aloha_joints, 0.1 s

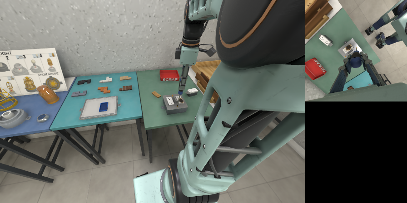R joints 10 0 -11 102 -2 77 97, 390 -146 221, -1 -4 -100, -89 46 -1, 31. Torso joints 261. Base. Camera -3 114 549, 68 -18 -71, -26 -97 0
[0.173, 0.008, -0.184, 1.787, -0.040, 1.338, 1.702, 0.22, 0.261, 0.000, 0.000, 0.000]

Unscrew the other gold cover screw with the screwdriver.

[0.175, -0.004, -0.184, 1.807, -0.032, 1.310, 1.174, 0.16, 0.260, 0.000, 0.000, 0.000]
